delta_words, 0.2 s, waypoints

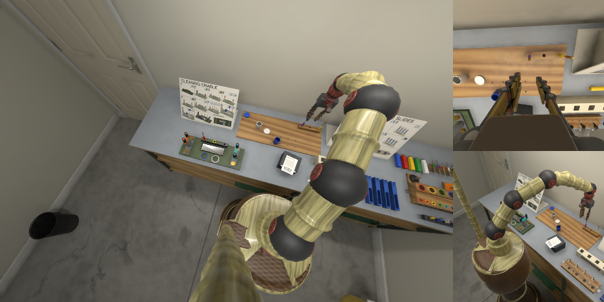R 554 815 577, -2 100 -1, 96 1 -27, 37. Base. Camera 1017, 0 92 39, 100 0 0

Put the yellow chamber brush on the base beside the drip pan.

R right 66 down 5 away 8 tipaway 0 B500500500
